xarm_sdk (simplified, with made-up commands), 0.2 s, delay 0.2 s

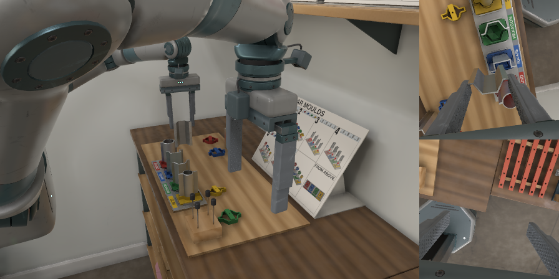R 454 -361 342, 0 0 -100, 0 -100 0, 128. L 552 263 215, 1 1 -100, -98 18 -1, 61. Base. Camera 187 -776 638, 38 83 -41, 91 -42 -2
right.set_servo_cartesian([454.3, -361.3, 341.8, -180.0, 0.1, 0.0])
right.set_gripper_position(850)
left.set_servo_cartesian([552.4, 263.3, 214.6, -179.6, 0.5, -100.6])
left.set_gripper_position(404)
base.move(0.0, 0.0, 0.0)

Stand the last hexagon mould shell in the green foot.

right.set_servo_cartesian([454.4, -361.8, 341.5, -179.9, 0.0, 0.0])
left.set_servo_cartesian([515.3, 207.5, 183.5, -180.1, 0.4, -94.8])
left.set_gripper_position(344)
base.move(0.1, -0.2, 0.0)
